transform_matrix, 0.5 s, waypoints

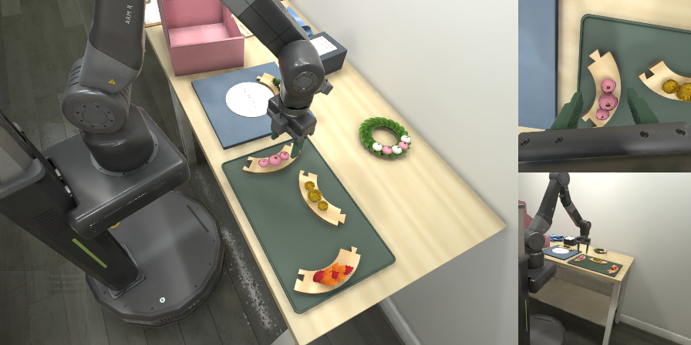R 368 -264 72, 1 1 -100, -1 -100 -1, 62. Base. Camera -19 -568 665, 40 39 -83, 77 -64 6
matrix: 1.000 -0.010 0.006 0.368 -0.010 -1.000 0.010 -0.264 0.006 -0.010 -1.000 0.072; gripper: 0.062
base: 0.000 0.000 0.000

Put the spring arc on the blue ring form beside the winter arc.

matrix: 1.000 -0.011 0.003 0.363 -0.011 -1.000 0.004 -0.269 0.003 -0.004 -1.000 0.061
